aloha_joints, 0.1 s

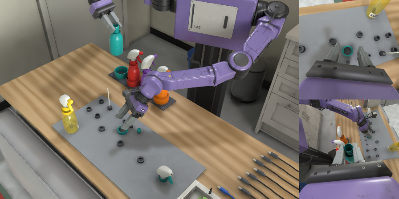R joints 95 117 104 123 114 94 -87, 345 -356 332, 30 73 -62, 93 -38 0, 26. L joints 67 -12 98 51 -113 -55 -145, 598 -222 67, 43 -47 -77, -74 -68 0, 55. Torso joints 811. Base. Camera 1347 182 945, -69 -27 -67, -36 93 0
[1.175, -0.208, 1.718, 0.888, -1.976, -0.968, -2.535, 0.58, 1.652, 2.047, 1.814, 2.153, 1.995, 1.645, -1.522, 0.28, 0.811, 0.000, 0.000, 0.000]

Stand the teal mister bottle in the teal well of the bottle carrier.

[1.178, -0.206, 1.720, 0.892, -1.975, -0.972, -2.532, 0.58, 1.621, 2.207, 1.811, 2.148, 1.982, 1.893, -1.838, 0.24, 0.809, 0.000, 0.000, 0.000]
